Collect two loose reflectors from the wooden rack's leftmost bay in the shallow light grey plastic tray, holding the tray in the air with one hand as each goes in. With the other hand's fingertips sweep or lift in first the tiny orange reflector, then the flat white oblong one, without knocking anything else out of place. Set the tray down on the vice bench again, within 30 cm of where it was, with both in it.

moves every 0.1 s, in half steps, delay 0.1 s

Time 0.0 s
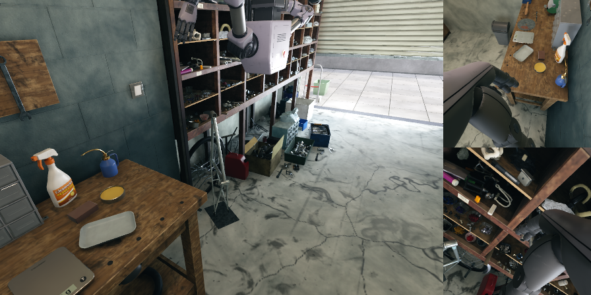C528 R541513705500600500417500555096t515488623i526605624m505606625r484606622l460602603e639486705 L445506560461585535503463593096t515512623i526395624m505394625r484394622l460398603e507459501

hold
Lm500502500
Lm500519499r501511501l501502501
Lm500544485r504542494l505524507
Lm500556462r505563467l511553495
Li500501500m500543456r504552447l512561467
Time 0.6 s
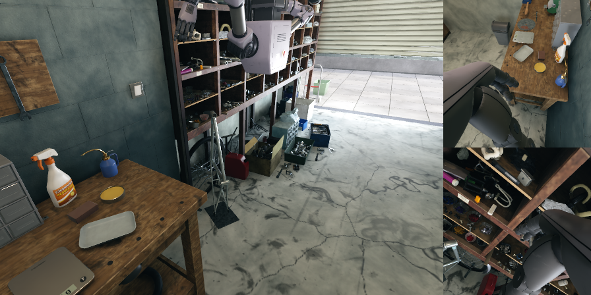C528 R541513705500600500417500555096t515488623i526605624m505606625r484606622l460602603e639486705 L445506560461585535503463593087t515512623i526395624m505426618r486421621l463412608e507459501

Lm500519468r501524456l508540453
Lr500505478l502512464
Li500499500m500501494r500501493l499499484
Lm500500495r500500495l500499494
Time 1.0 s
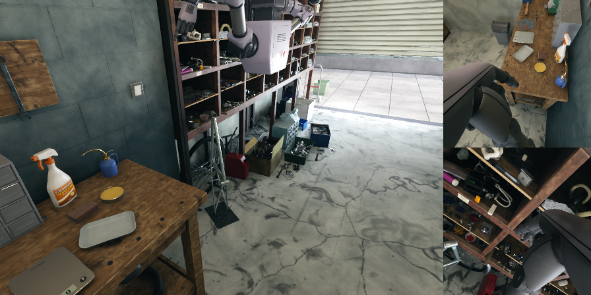C528 R541513705500600500417500555096t515488623i526605624m505606625r484606622l460602603e639486705 L445506560461585535503463593071t515512623i526396625m505456579r489460571l473463564e507459501

B500501502
B501505507
B501509515
B502514523
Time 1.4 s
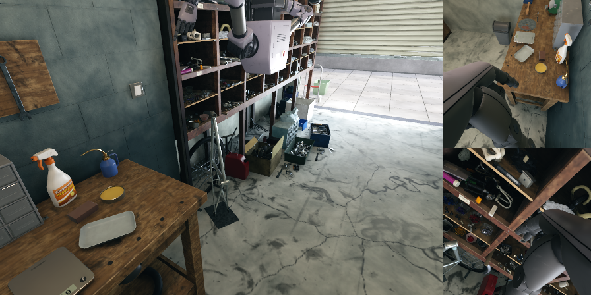C528 R539513704500600500416500554096t515488623i526605624m505606625r484606622l460602603e637486705 L445506558460585534502463593072t515512623i526395625m505456574r489460567l473463560e508459500

B502519530
B503524537
B503528544
B504532551
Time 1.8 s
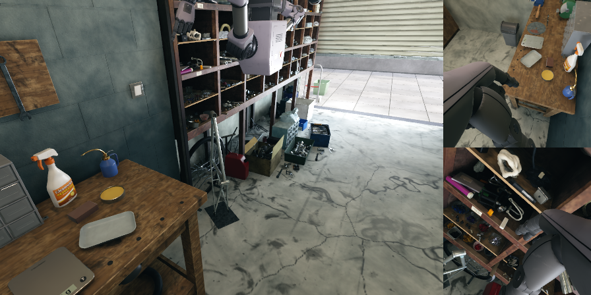C528 R524513695500600500411500546096t515488623i526605624m505606625r484606622l460602603e623486706 L444506541457585530493463593072t515512623i526395625m505456574r489460566l473463560e512459490

B504536558
B504539562
B504543568
B504546572
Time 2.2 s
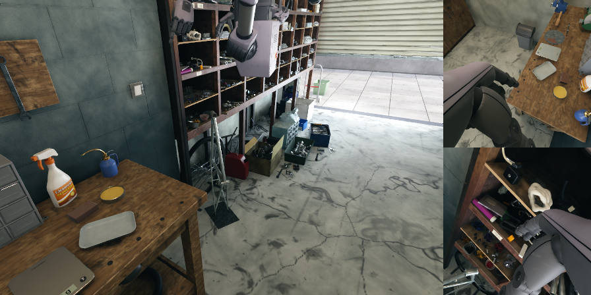C528 R498513675500600500405500530096t515488623i526605624m505606625r484606622l460602603e596486703 L446506510452585523477463590072t515512623i526395625m505456574r489460566l473463560e521459473

B504548576
B504550579
B504552582
B504554586
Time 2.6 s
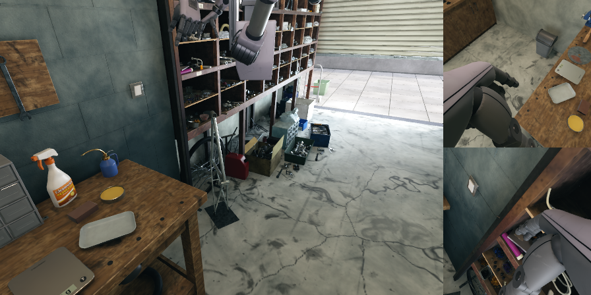C528 R471513644500600500400500508096t515488623i526605624m505606625r484606622l460602603e561486693 L457506471448585512458463583072t515512623i526395625m505456574r489460566l473463560e538460452

B504554585
B504554585
B504555588
B504555587
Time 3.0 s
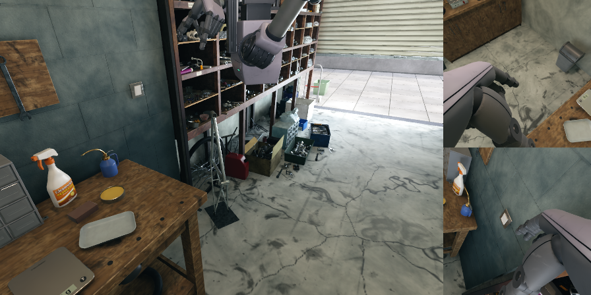C528 R450513602500600500402500482096t515488623i526605624m505606625r484606622l460602603e525486672 L480506431447585498438463569072t515512623i526395625m505456574r489460566l473463560e563460433

B504553584
B504552582
B504549579
B504548576
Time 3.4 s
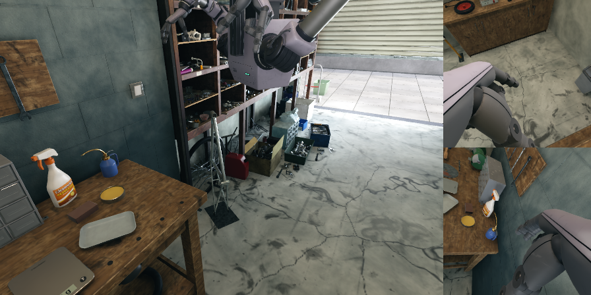C528 R440513557500600500409500459096t515488623i526605624m505606625r484606622l460602603e495486643 L511506399449585485423463552072t515512623i526395625m505456574r489460566l473463560e591460421

B504546573
B504543568
B503539563
B503535556
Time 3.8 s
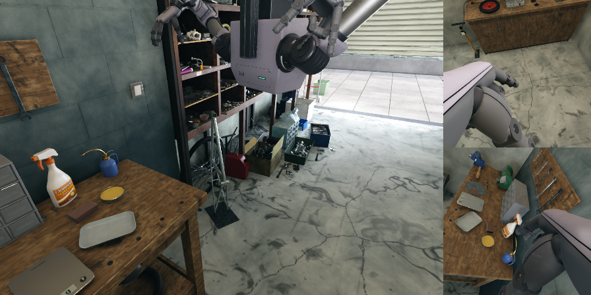C528 R440513519500600500419500441096t515488623i526605624m505606625r484606622l460602603e476486613 L543506378453585475414463535072t515512623i526395625m505456574r489460566l473463560e618460417

B503532551
B504528544
B503523537
B503519531
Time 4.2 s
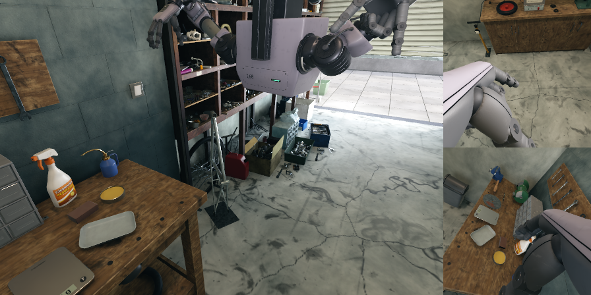C528 R445513493500600500429500430096t515488623i526605624m505606625r484606622l460602603e467486590 L567506369457585469410463522072t515512623i526395625m505456574r489460566l473463560e636460417

B502514523
B501510515
B500505508
hold
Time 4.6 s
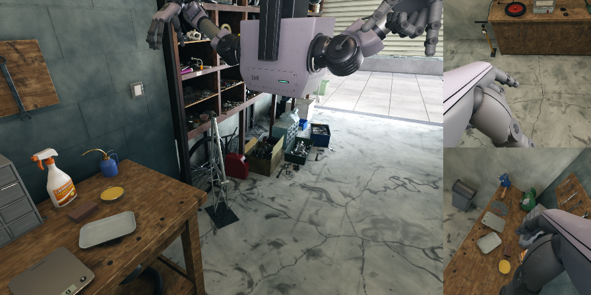C528 R449513482500600500433500426096t515488623i526605624m505606625r484606622l460602603e463486579 L577506365460585466409463517072t515512623i526395625m505456574r489460566l473463560e645459418

hold
hold
hold
R493490504499496488500t500502501i500498501m500498500r500498500l500498501 L489504495502500506500t500498501i500502501
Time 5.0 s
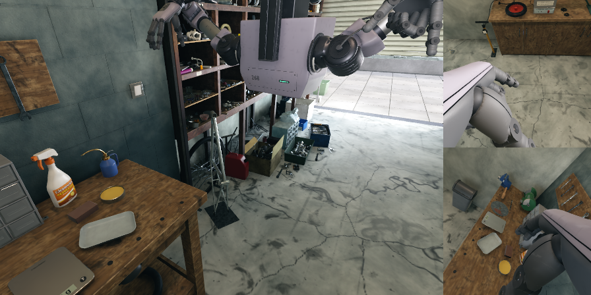C528 R449513482500600500433500426096t515488623i526605624m505606625r484606622l460602603e463486578 L577506366460585466408463517072t515512623i526395625m505456574r489460566l473463560e645459419

R484482508499492477500t500505501i499495501m500494500r501494500l501496502 L479510490505502511500t500495501i499506501
R479476512498488468500t500509501i499491501m500491500r501491500l501494503 L467514486507502517500t500491501i499509501
R480478513497484463500t500510501i499490500m500489500r501490500l501493503 L461516485507502522500t500489501i499510500
R483482514497480459500t500511500i499490500m500489500r501490500l501494503 L455518482510502527500t500488501i499510500
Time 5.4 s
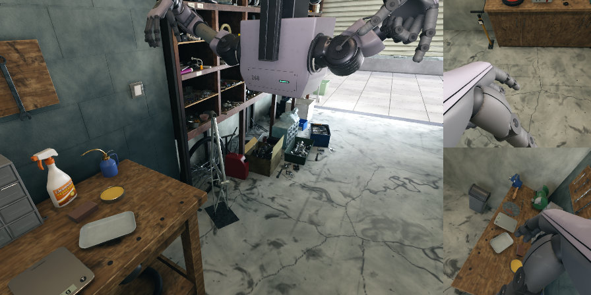C528 R446509484518598499439510421088t515495624i525598626m505599625r485599622l461597606e456493577 L572508363452582469412454516062t515507624i525403626m505456574r489460566l473463560e645460415

R486488512495478460500t500511500i499490500m500489500r501489500l501494503 L453518480512502528500i499510500
R491492511494478458500t500511500i499490500m500489500r501489500l501493502 L452520482512500528500t500496499i499510500
R494496509493476461500t500511500i499489500m500489500r501489500l502491502 L450518483512498528500t500499498i499511500
R498500508492474462500t500511500i499489500m500489500r501489500l502491501 L450518483515496531500t500496499i499511500
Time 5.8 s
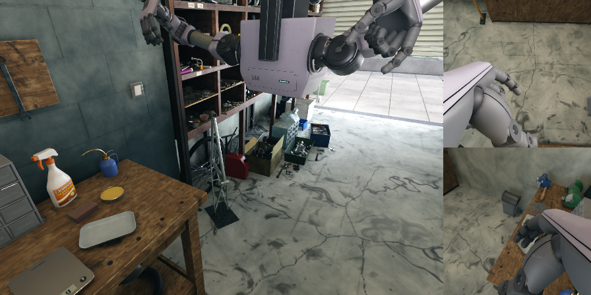C528 R445506486546589500457522412062t515508625i524585626m505585625r486585622l463588609e445505571 L562512360436573476423437512045t515496625i524416626m505456574r489460566l473463560e645464407

R502502506491474461500t500510500i499489500m500489500r501489500l502491500 L450518483517496532500t500492500i499511500
R505504504491474461500t500510500i499489500m500489500r501489500l502490500 L450516483517496532500t500490500i499511500
R507504503492476462500t500509500i499489500m500489500r501489500l502490500 L453516483515494531500t500490500i500505500
R507506503490476463500t500510500i499494500m500495500r500495500l502490500 L456514484517492529500t500491500i500505500
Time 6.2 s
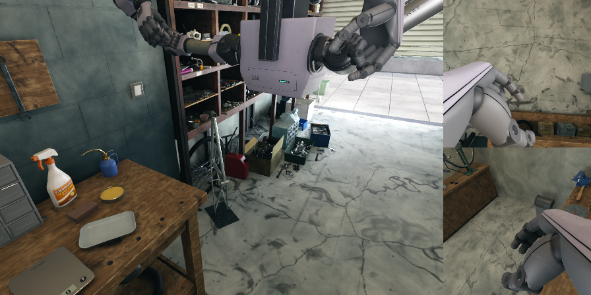C528 R446506487569573505482524405036t515520625i523571626m505572625r487572622l466576610e438518565 L550515356422560482439421501030t515488625i523429626m505456574r489460566l473463560e645470398

R507506503489474462500t500505500i499494500m500495500r500495500l502490500 L457514485518492531500t500491500i500503500
R508506502488474460500t500504500m500496500r500497500l501496500e481570460 L460512486518490531500t500490500i500503500
R509506503489474462500t500502499i500497499m500499499r500497500l501497500 L461512488518490531500t500492498i499511497m500500499r500500499l500500499
R508506504489474462500t501513497i499493498m500496499 L462510487519490528500t499500500i500501500m500501500
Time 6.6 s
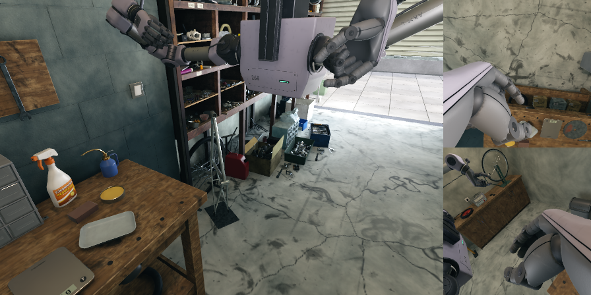C528 R448506488584552514505518402022t515527625i522564626m505565625r488565622l468566610e433531558 L541517354412544483458410486017t515477625i522433626m505456574r489460566l473463560e645477390

R506504506489474462500t500502500i500500499m500499500 L464510485520490527500t500499500m500501500
R506504506491476461500t500505499i500497500m500498500 L468508488520488527500t500495499i500503499m500500499
R506506506491474461500t499495501i500504501m500501500 L471506488520488527500t502481495i499516494m500500497r500500497l500499498
R503506508491474461500i500502501 L473506489520488527500t500499500i500498500m500499500r500500501l500500501
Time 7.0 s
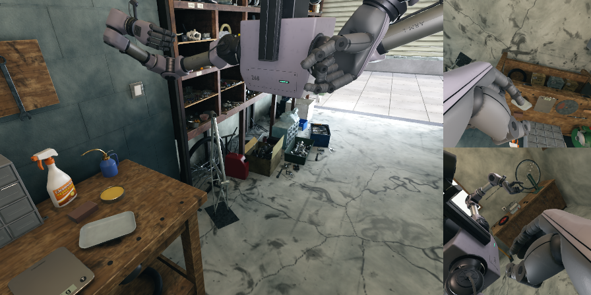C528 R450506490592528527527506404014t516533623i522561625m505563625r488565622l468565610e432545550 L533518351406528481479407470010t515472624i522438624m505457574r489460566l473463559e645484384

R500504507492474462500 L474506486519486526500r500500501l500500501
R497504509492474462500 L475506488521486524500
R495504511492474462500 L478506488521488524500m500500501
R492506513491474461500 L479504490522486526500
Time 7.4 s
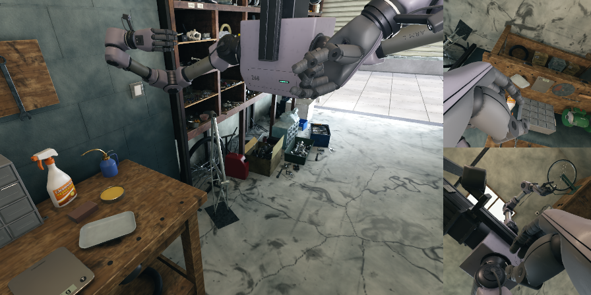C528 R450506492590505544544489411019t515530624i522564625m505564625r488565622l468565610e433559540 L528519348404514475499411454013t515473624i522434625m505456574r489460566l473462560e646492380

R489508512492474462500 L482502491523486523500
R486510512492472462500 L482502488523486523500
R484510513492472462500 L486502486523486523500
R480512513492472462500 L487502487523486523500
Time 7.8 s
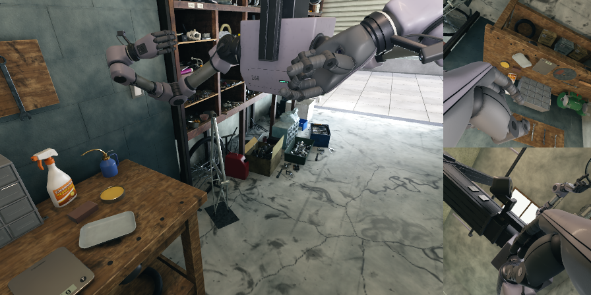C528 R447507496578484561555470422019t515530624i522564625m505564625r488565622l468565610e438572532 L524519345406502466519421442013t515473624i522434625m505456574r489460566l473462560e646501377

R477514513495472463500 L489502488523484523500
R474516512493472464500 L491500487524484522500
R473520513493472464500 L492502488524486522500
R471522510493470464500 L494500487524486522500
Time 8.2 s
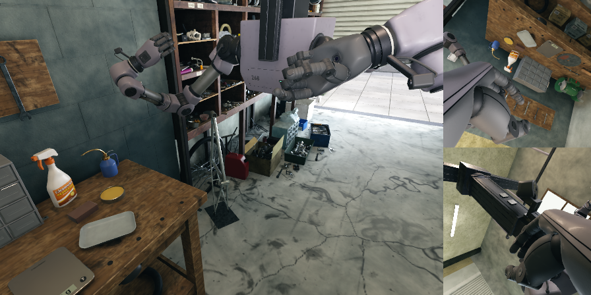C528 R441509499557470576559450436019t515530624i522564625m505564625r488565622l468565610e446583525 L522519342411494456538437432013t515473624i522434625m505456574r489460566l473462560e647511375

R467526508493470464500 L496500486524484522500
R464528507491470465500 L497500485523484521500
R461532507491470465500 L497502485523486521500
R461536502491468465500 L499502484526486521500
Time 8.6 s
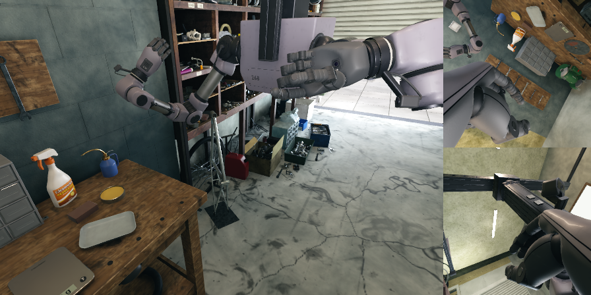C528 R432514502530463588556432452019t515530624i522564625m505564625r488565622l468565610e456592518 L521519338418489444554457428014t515473624i522434625m505456574r489460566l473462560e648521375

R458540499492468467500 L502502484526484521500
R457542497491468468500 L504500485523484521500
R456548495490466466500 L503500483523484521500
R460550490491466468500 L505500482525486519500
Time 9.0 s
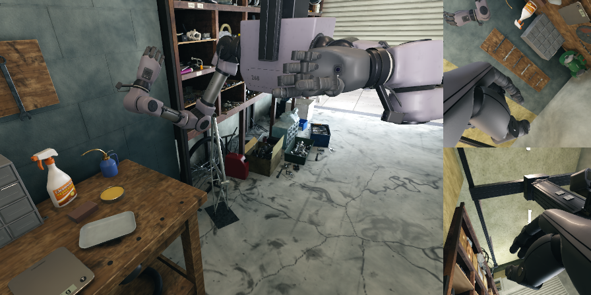C528 R422523502500465594546417469019t515530624i522564625m505564625r488565622l468565610e466598512 L522519335426488434567480429014t515473624i522434625m505456574r489460566l473462560e648531375

R460554486491468468500 L508504483526486521500
R458556484492468469500 L508504483526484521500
R461556480490468471500 L508502480525484519500
R466556477491470472500 L511502481525484519500
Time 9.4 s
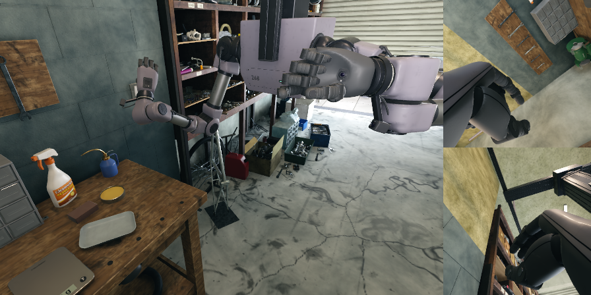C528 R412535499471475592531406484019t515530624i522564625m505564625r488565622l468565610e476603508 L524520330435492424576503435014t515473624i522434625m505456574r489460566l473462560e647541377

R467558476491470475500 L511504481523484521500
R469558475491472475500 L511508481525484519500e486562514
R470558472491472475500 L513508480525484519500e483560514
R472558468493472476500 L513508480525484519500
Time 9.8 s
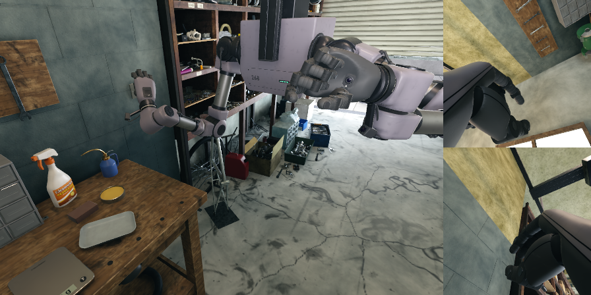C528 R405548493449489585515401496019t515530624i522564625m505564625r488565622l468565610e485605506 L527521326445498416581526447014t515473624i522434625m505456574r489460566l473462560e645551379

R475560466493472476500 L514510478525484519500
R478558464492474477500 L514510478525484519500
R480558463492474477500 L515510476525484519500
R482558462493474478500 L514512474526482521500
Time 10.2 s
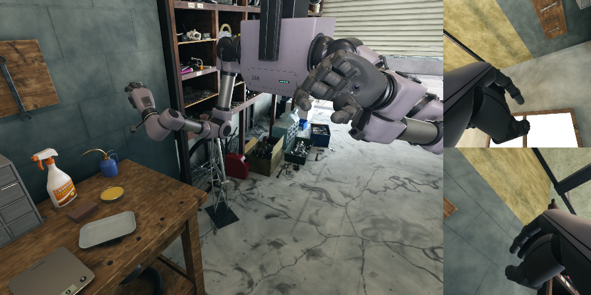C528 R399561485432503574498400503019t515530624i522564625m505564625r488565622l468565610e491606504 L530523321455507411581545462014t515473624i522434625m505456574r489460566l473462560e640561381

R483560461493476478500 L514514474526482521500
R485558459494476480500 L511516473525484519500
R488560457494476480500 L510516472525484519500
R491558461494476480500 L508518473525482519500
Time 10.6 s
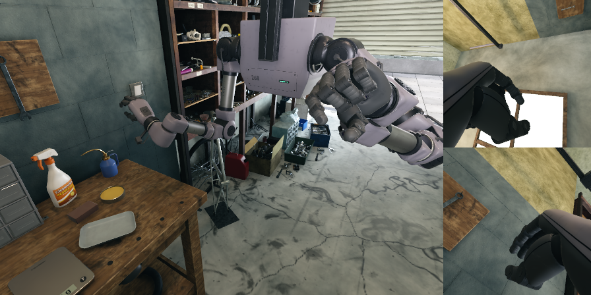C528 R395573476422517560482402506019t515530624i522564625m505564625r488565622l468565610e496607503 L533527315464518409576562482014t515473624i522434625m505456574r489460566l473462560e632573384

R491558458496474479500 L506520472525482519500
R493558457497476481500 L503524472527484518500
R497558456495476482500 L498524472527484518500
R499558455495476482500 L491526472527484518500
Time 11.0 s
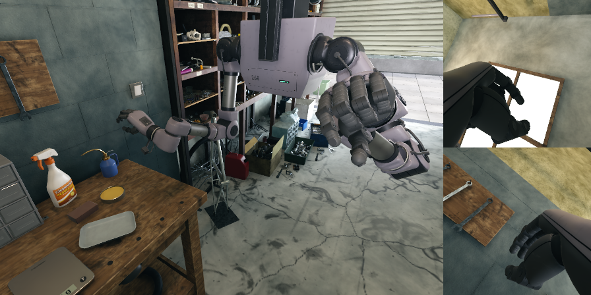C528 R393586467417531546468405504019t515530624i522564625m505564625r488565622l468565610e499607504 L534532309471531409568574504014t515473624i522434625m505456574r489460566l473462560e620584386

R500558457497476481500 L484528472528486517500
R503560457497476481500 L476530475530486516500
R504558459495478482500 L468530478529488515500
R505558461498478482500 L458528484528490513500
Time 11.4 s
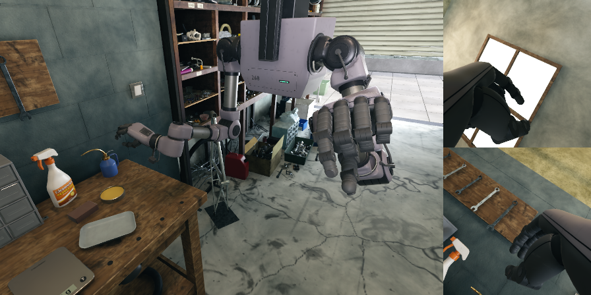C528 R394599457415543530455411500019t515530624i522564625m505564625r488565622l468565610e502608505 L530538304475546415556578526014t515473624i522434625m505456574r489460566l473462560e601592389

R507560457498476482500 L452524486528492510500
R511560459498476482500 L448522494527496508500
R512560461498476482500 L446518498524498508500
R513560462498476482500 L446514502521500506500
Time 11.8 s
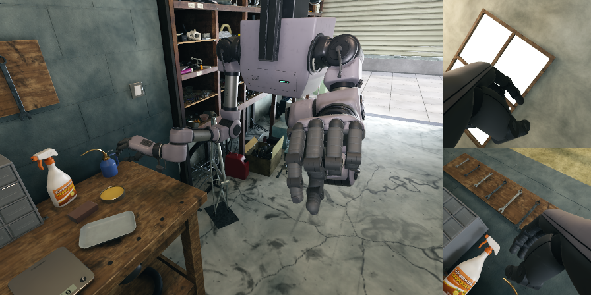C528 R396612448418554516444417493019t515530624i522564625m505564625r488565622l468565610e503608506 L520544302475560424549575544014t515473624i522434625m505456574r489460566l473462560e579594391

R515560461498476482500 L444510506519502504500
R517560465498476482500 L443506509518502502500
R521560467498476482500 L446504512516502502500
R522564468498476482500 L445502515516504502500
